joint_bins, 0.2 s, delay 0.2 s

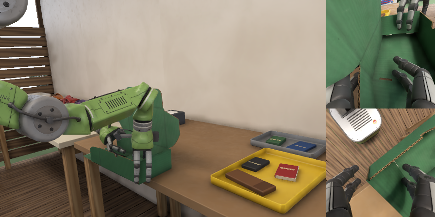R joints -6 -30 75 51 50 -116 -12, 443 -114 45, 0 19 -98, 54 82 16, 100, tips 18 -58 146, 18 58 147, -18 59 146, -18 -58 147. L joints 16 -6 42 43 92 -100 9, 533 98 37, 27 -83 -49, -96 -19 -20, 56, tips 18 36 147, 18 -36 147, -18 -36 147, -18 36 147. Torso joints 750. Base. Camera -13 -784 406, 64 75 -20, 75 -66 -7

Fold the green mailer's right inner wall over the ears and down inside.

131 134 124 127 130 126 108 201 128 128 128 128 128 128 128 128 128 128 128 128 128 128 128 128 128 128 128 84 128 128 128 128 128 128 128 128 128 128 127 128 128 128 128 128
